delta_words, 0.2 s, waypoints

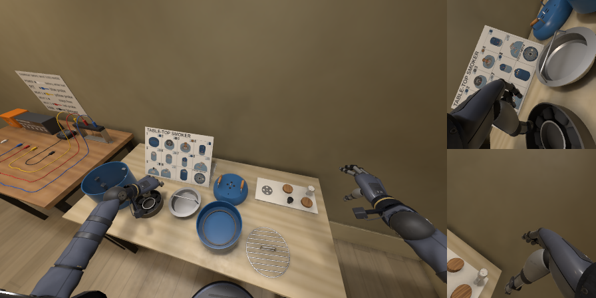R 481 501 342, 6 82 57, 8 -58 81, 96, tips 15 -12 123, 21 106 124, 4 106 125, -13 107 122, -28 104 102. L -349 673 420, -17 92 35, -69 14 -71, 37, tips 15 -11 125, 15 -83 125, 6 -44 75, -10 -40 66, -21 -39 59. Base. Head 6 43. Camera 762, 0 68 74, 100 0 0

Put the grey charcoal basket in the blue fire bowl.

R right 0 tipaway 0t500500500 L left 6 down 12 near 2 tipaway 2 cw 1 tipleft 4t500500500i500500500m500501500r500500500l500500500 B500500500
